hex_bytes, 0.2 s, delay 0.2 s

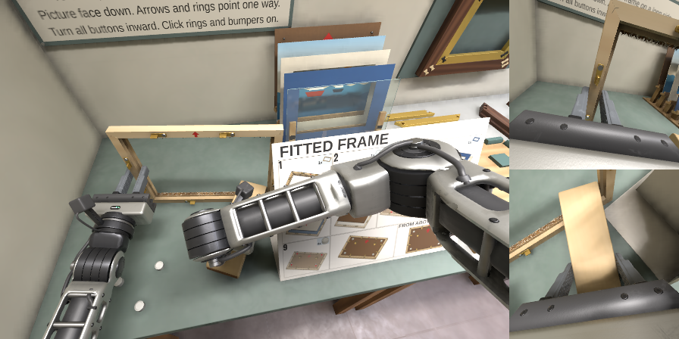R -41 493 230, 12 89 44, 96 1 -29, 71. L -269 409 336, -1 -2 100, 100 0 1, 21. Base. Head 5 50. Camera 533, 0 76 64, 100 0 0

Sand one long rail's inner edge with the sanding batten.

89980484B800800800715800800800800800800FFF800800800800800
